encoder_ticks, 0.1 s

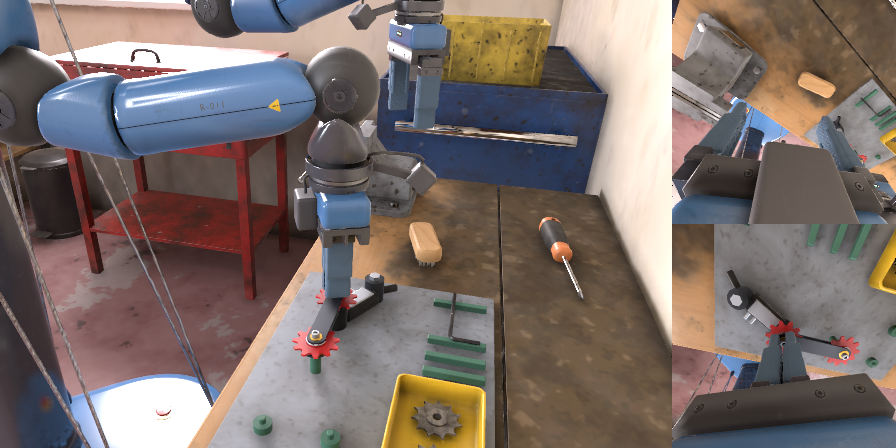R joints 0 7 93 0 -100 167, 478 -217 867, 0 0 -100, 22 -98 0, 7. L joints -19 31 83 0 -113 35, 575 47 1002, 0 0 -100, 29 -96 0, 94. Torso joints 764. Base. Camera 491 -740 1202, -3 90 -45, 100 4 2
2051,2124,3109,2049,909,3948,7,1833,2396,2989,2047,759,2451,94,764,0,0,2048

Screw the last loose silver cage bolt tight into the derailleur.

2051,2124,3108,2049,910,3947,22,1833,2396,2989,2047,759,2451,94,764,0,0,2048
